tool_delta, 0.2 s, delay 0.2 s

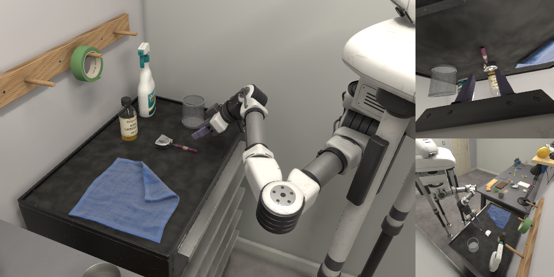R 3 668 971, -66 70 26, -35 2 -93, 44. Camera 754, 3 58 81, 100 -5 0

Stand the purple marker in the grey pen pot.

R496503502500495501500
